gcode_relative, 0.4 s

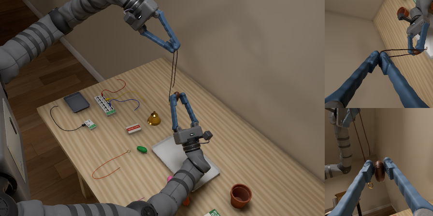R 636 94 1084, 1 79 62, 98 11 -16, 22. L 616 117 1288, 55 -58 -60, -48 36 -80, 0. Camera 231 -620 1830, 31 64 -70, 92 -39 5

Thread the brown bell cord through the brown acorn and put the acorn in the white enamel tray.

T1 G91 G1 X-11.2 Y1.9 Z5.8 A-0.1 B0.3 C-0.3 S1.2
